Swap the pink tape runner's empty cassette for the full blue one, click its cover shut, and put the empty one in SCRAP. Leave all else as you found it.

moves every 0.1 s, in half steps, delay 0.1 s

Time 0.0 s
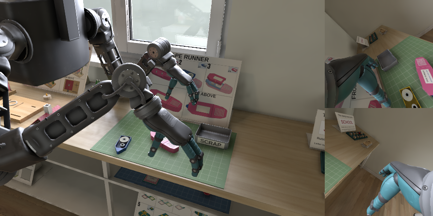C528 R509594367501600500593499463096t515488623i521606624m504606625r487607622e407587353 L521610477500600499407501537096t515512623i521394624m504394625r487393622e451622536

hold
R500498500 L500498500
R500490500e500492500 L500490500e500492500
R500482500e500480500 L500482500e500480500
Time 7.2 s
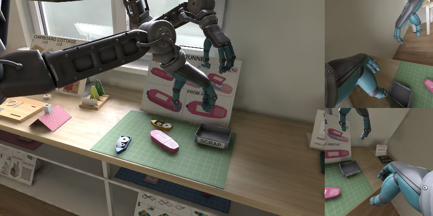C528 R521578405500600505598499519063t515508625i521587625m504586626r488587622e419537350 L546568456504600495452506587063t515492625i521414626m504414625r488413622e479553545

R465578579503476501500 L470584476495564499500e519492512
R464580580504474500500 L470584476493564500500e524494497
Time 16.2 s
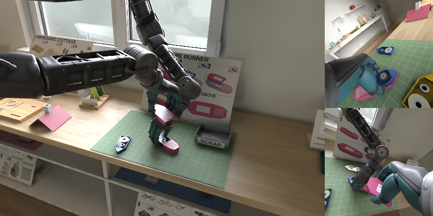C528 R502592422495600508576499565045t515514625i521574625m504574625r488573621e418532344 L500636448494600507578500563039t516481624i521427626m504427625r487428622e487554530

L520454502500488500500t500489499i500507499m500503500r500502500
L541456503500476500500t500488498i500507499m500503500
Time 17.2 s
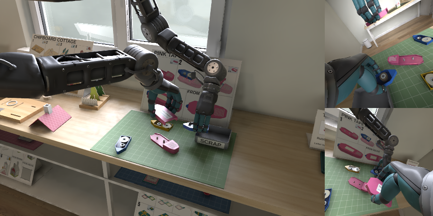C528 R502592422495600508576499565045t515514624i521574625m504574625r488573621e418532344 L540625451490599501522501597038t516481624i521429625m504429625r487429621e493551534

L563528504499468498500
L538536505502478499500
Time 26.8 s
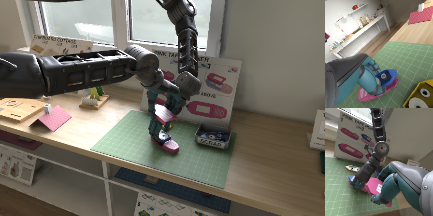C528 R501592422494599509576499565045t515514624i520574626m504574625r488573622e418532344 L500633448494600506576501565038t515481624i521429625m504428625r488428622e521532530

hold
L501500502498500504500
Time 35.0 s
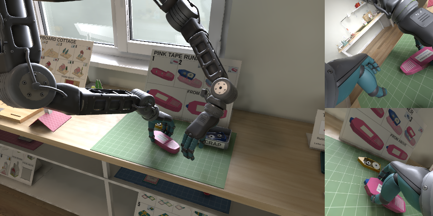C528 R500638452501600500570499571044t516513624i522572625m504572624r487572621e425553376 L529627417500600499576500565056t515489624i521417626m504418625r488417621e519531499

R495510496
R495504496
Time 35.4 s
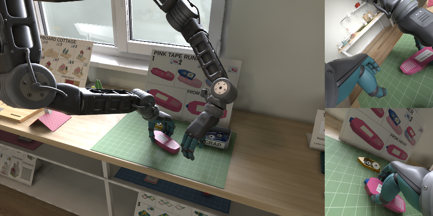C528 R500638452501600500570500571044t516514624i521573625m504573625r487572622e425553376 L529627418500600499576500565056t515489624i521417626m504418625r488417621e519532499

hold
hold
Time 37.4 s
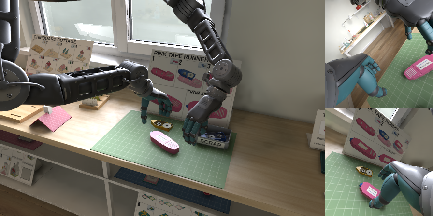C528 R495612446501600499570500571075t515502625i521592625m504592626r487592622e418547363 L529612418500600499576500565056t515489624i521417626m504418625r488417621e526526508

hold
hold
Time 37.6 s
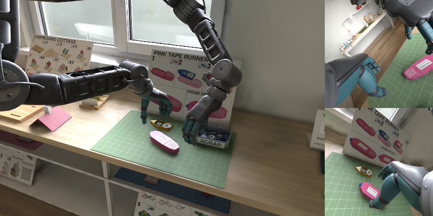C528 R495612446501600500570500571075t515502625i521592625m504592626r487592622e418547363 L529612418500600499576500565056t515489624i521417626m504418625r488417621e526526508

hold
hold
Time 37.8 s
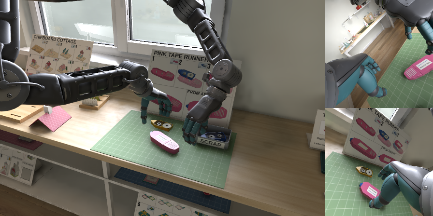C528 R495612446501600499570500571075t515502625i521592625m504592626r487592622e418547363 L529612418500600499576500565056t515489624i521417626m504418625r488417621e526526508

done
